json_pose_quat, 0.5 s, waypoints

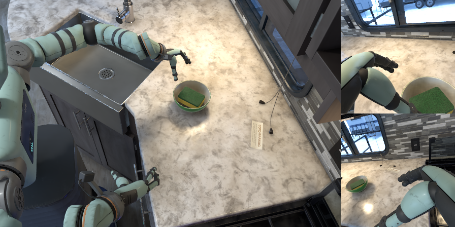R 372 -246 309, 6 81 -58, 99 -14 -9, 81, tips 13 -10 103, 18 89 104, 3 90 105. L 612 193 174, 38 -34 -86, -67 -74 0, 81, tips 12 10 103, 18 -89 104, 4 -90 105. Camera 370 -583 1010, 15 57 -81, 97 -22 2
{"right": {"position": [0.372, -0.246, 0.309], "rotation": [0.329, -0.684, -0.568, -0.318], "gripper": 0.081, "thumb": [0.013, -0.010, 0.103], "index": [0.018, 0.089, 0.104], "middle": [0.003, 0.090, 0.105]}, "left": {"position": [0.612, 0.193, 0.174], "rotation": [0.093, 0.900, -0.345, 0.248], "gripper": 0.081, "thumb": [0.012, 0.010, 0.103], "index": [0.018, -0.089, 0.104], "middle": [0.004, -0.090, 0.105]}}

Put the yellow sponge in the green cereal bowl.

{"done": true}
